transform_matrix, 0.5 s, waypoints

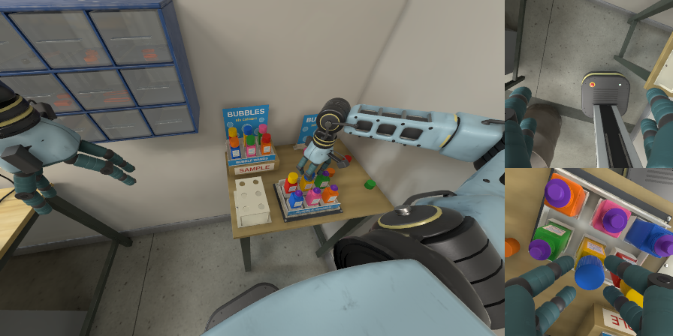R 360 -388 125, 0 -2 -100, -13 99 -2, 29, tips 19 -22 131, 19 23 131, -19 23 131, -19 -22 131. L 422 153 316, 0 0 -100, 0 -100 0, 112, tips 19 66 131, 19 -66 131, -19 -66 131, -19 66 131. Base. Camera 122 -37 576, 58 -30 -76, -46 -89 0
right matrix: -0.991 -0.130 -0.003 0.360 -0.130 0.991 -0.018 -0.388 0.005 -0.017 -1.000 0.125; gripper: 0.029; thumb: 0.019 -0.022 0.131; index: 0.019 0.023 0.131; middle: -0.019 0.023 0.131; ring: -0.019 -0.022 0.131
left matrix: 1.000 0.000 -0.002 0.422 0.000 -1.000 0.002 0.153 -0.002 -0.002 -1.000 0.316; gripper: 0.112; thumb: 0.019 0.066 0.131; index: 0.019 -0.066 0.131; middle: -0.019 -0.066 0.131; ring: -0.019 0.066 0.131
base: 0.000 0.000 0.000

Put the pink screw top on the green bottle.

right matrix: -1.000 0.008 0.019 0.419 0.007 1.000 -0.018 -0.441 -0.019 -0.018 -1.000 0.134; gripper: 0.030; thumb: 0.019 -0.023 0.131
left matrix: 1.000 0.000 -0.001 0.422 0.000 -1.000 0.001 0.153 -0.001 -0.001 -1.000 0.316
